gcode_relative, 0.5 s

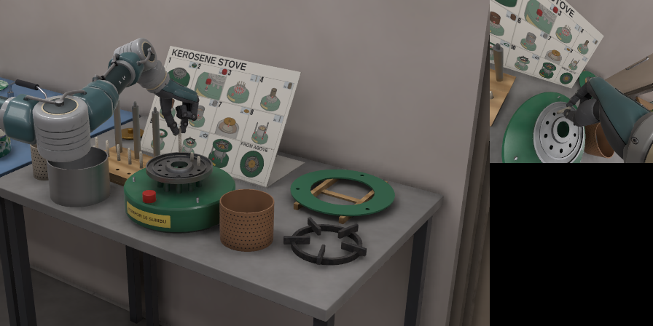R 538 -424 185, 4 -2 -100, 94 -33 4, 0, tips 15 36 124, 16 55 126, 7 44 67, -10 41 60, -21 40 54. Base. Camera -741 -1520 840, 75 53 -40, 58 -81 1

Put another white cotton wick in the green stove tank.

G91 G1 X0.0 Y-0.4 Z-9.4 A0.0 B0.0 C0.0 S0.5
